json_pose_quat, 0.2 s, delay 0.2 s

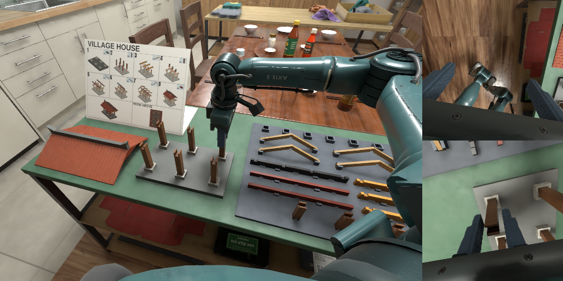R 480 -256 100, 1 0 -100, -75 66 -1, 29. L 410 312 278, 1 1 -100, 58 -82 0, 110. Base. Head -26 43. Camera 104 -36 499, 66 -32 -68, -44 -90 0
{"right": {"position": [0.480, -0.256, 0.100], "rotation": [0.002, -0.414, 0.910, -0.002], "gripper": 0.029}, "left": {"position": [0.410, 0.312, 0.278], "rotation": [0.002, -0.953, -0.302, -0.004], "gripper": 0.110}, "base": [0.000, 0.000, 0.000], "head": [-0.452, 0.751]}

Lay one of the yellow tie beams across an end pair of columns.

{"right": {"position": [0.480, -0.257, 0.119], "rotation": [0.003, -0.414, 0.910, -0.002]}}
